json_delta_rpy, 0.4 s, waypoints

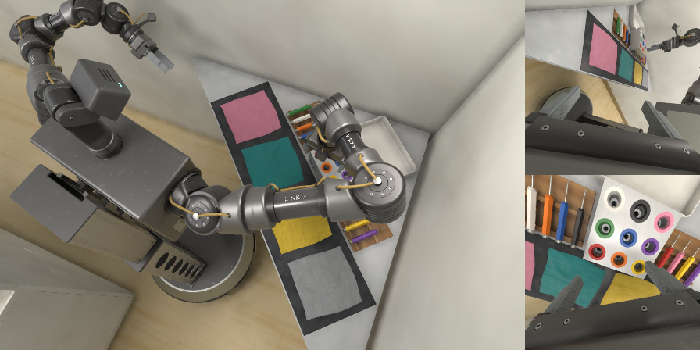R 422 -387 952, 0 0 -100, 0 -100 0, 110. L 404 216 1016, -1 -83 -56, -48 -48 73, 110. Base. Camera -15 -518 1969, 26 24 -93, 56 -83 -6

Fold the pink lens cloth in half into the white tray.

{"right": {"position": {"x": -0.1, "y": -0.2, "z": -0.1}, "rotation": {"roll": 0.1, "pitch": 0.0, "yaw": 0.0}}, "left": {"position": {"x": -7.6, "y": -131.4, "z": 12.2}, "rotation": {"roll": 2.9, "pitch": -10.2, "yaw": -24.6}}}
